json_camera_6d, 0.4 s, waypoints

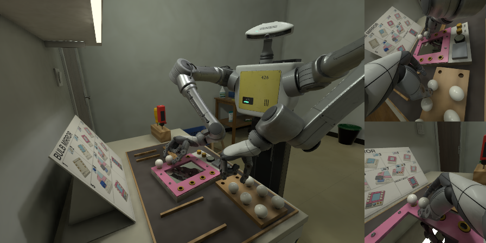R -54 159 721, -58 77 -25, -75 -40 53, 21, tips 14 25 134, 17 76 135, 7 48 73, -11 45 64. L 170 184 543, 4 96 29, 94 6 -33, 24, tips 14 -23 134, 16 -80 136, 7 -47 80, -11 -43 72. Base. Camera 426, -5 -95 -29
{"right": {"position": [-0.054, 0.159, 0.721], "rotation": [-0.311, -0.493, -0.813, -0.749, -0.399, 0.529], "gripper": 0.021, "thumb": [0.014, 0.025, 0.134], "index": [0.017, 0.076, 0.135], "middle": [0.007, 0.048, 0.073], "ring": [-0.011, 0.045, 0.064]}, "left": {"position": [0.170, 0.184, 0.543], "rotation": [0.333, -0.289, 0.897, 0.942, 0.059, -0.331], "gripper": 0.024, "thumb": [0.014, -0.023, 0.134], "index": [0.016, -0.080, 0.136], "middle": [0.007, -0.047, 0.080], "ring": [-0.011, -0.043, 0.072]}, "base": [0.000, 0.000, 0.000]}

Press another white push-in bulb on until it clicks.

{"right": {"position": [-0.056, 0.131, 0.712], "rotation": [-0.318, -0.486, -0.814, -0.752, -0.394, 0.529], "gripper": 0.022, "thumb": [0.014, 0.024, 0.134], "index": [0.016, 0.077, 0.135], "middle": [0.007, 0.047, 0.079], "ring": [-0.011, 0.044, 0.070]}, "left": {"position": [0.170, 0.184, 0.544], "rotation": [0.333, -0.289, 0.897, 0.942, 0.058, -0.331], "gripper": 0.024, "thumb": [0.013, -0.023, 0.134], "index": [0.016, -0.080, 0.136], "middle": [0.007, -0.046, 0.080], "ring": [-0.011, -0.043, 0.072]}, "base": [0.000, 0.000, 0.000]}
